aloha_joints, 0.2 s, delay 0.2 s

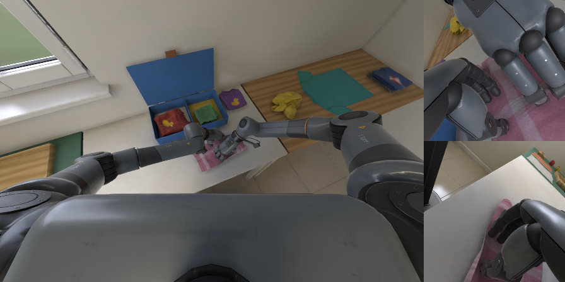R joints 53 44 -102 74 -46 44 66, 392 -76 19, -3 4 -100, -50 87 5, 38, tips 17 19 123, 26 73 124, 6 74 124, -15 74 121. L joints 30 32 -73 90 32 -31 10, 473 -24 18, 3 -4 -100, -49 87 -4, 37, tips 17 -20 123, 26 -74 125, 6 -74 125, -15 -74 121. Torso joints 790. Base. Head 0 63. Camera 113 0 745, 45 0 -89, 0 -100 0
[0.517, 0.560, -1.266, 1.573, 0.563, -0.549, 0.180, 0.39, 0.017, -0.020, 0.123, 0.026, -0.074, 0.125, 0.006, -0.074, 0.125, -0.015, -0.074, 0.121, 0.927, 0.765, -1.772, 1.285, -0.797, 0.768, 1.144, 0.40, 0.017, 0.019, 0.123, 0.026, 0.073, 0.124, 0.006, 0.074, 0.124, -0.015, 0.074, 0.121, 0.790, 0.000, 0.000, 0.000, -0.002, 1.099]

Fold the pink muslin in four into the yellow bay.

[0.515, 0.554, -1.267, 1.562, 0.562, -0.544, 0.178, 0.40, 0.017, -0.019, 0.124, 0.026, -0.074, 0.125, 0.006, -0.074, 0.125, -0.015, -0.074, 0.121, 0.922, 0.751, -1.771, 1.261, -0.788, 0.782, 1.136, 0.40, 0.017, 0.019, 0.123, 0.026, 0.074, 0.124, 0.006, 0.074, 0.124, -0.015, 0.074, 0.121, 0.790, 0.000, 0.000, 0.000, -0.002, 1.099]
